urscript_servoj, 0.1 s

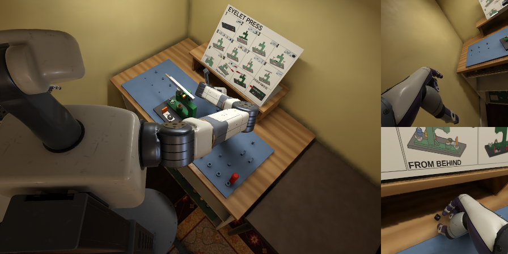R joints 50 50 -81 74 18 -66 151, 623 -465 18, 51 0 -86, 1 -100 0, 12, tips 15 27 124, 15 66 126, 7 43 74, -9 40 66, -21 39 59. L joints -30 53 21 138 50 -48 10, 420 300 221, 32 -12 -94, -88 32 -34, 71, tips 15 12 123, 15 -105 123, 6 -44 74, -10 -41 66, -22 -40 59. Torso joints 743. Base. Camera -167 -231 961, 51 -6 -86, -4 -100 5
servoj([0.8693, 0.8657, -1.4144, 1.2854, 0.3143, -1.1486, 2.6384]) # right
rq_move(222) # right
set_thumb([0.015, 0.027, 0.124]) # right
set_index([0.015, 0.066, 0.126]) # right
set_middle([0.007, 0.043, 0.074]) # right
set_ring([-0.009, 0.040, 0.066]) # right
set_little([-0.021, 0.039, 0.059]) # right
servoj([-0.5230, 0.9169, 0.3688, 2.4116, 0.8704, -0.8374, 0.1658]) # left
rq_move(66) # left
set_thumb([0.015, 0.012, 0.123]) # left
set_index([0.015, -0.105, 0.123]) # left
set_middle([0.006, -0.044, 0.074]) # left
set_ring([-0.010, -0.041, 0.066]) # left
set_little([-0.022, -0.040, 0.059]) # left
set_torso([0.743])
set_base([0.000, 0.000, 0.0000])

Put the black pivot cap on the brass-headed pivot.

servoj([0.8736, 0.8459, -1.4027, 1.2723, 0.3352, -1.1968, 2.6507]) # right
set_middle([0.006, 0.043, 0.074]) # right
servoj([-0.5227, 0.9173, 0.3686, 2.4106, 0.8711, -0.8370, 0.1655]) # left
rq_move(65) # left
set_ring([-0.010, -0.041, 0.067]) # left
set_little([-0.021, -0.040, 0.059]) # left
set_base([0.000, 0.000, -0.0001])
